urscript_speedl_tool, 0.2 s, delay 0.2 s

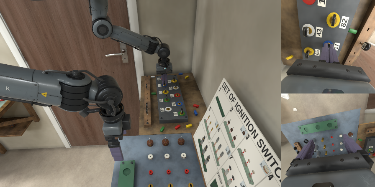R -113 467 369, 0 100 0, 2 0 100, 94. L 89 626 953, 0 100 0, -100 0 2, 6. Base. Camera 652, -6 59 80, 99 10 0

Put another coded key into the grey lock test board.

speedl(in_tool([0.000, 0.000, 0.000, 0.00, 0.00, 0.00]), a=5) # right
rq_move(0) # right
speedl(in_tool([0.000, 0.000, 0.000, 0.00, 0.00, 0.00]), a=5) # left
rq_move(199) # left
set_base([0.000, 0.000, 0.00])
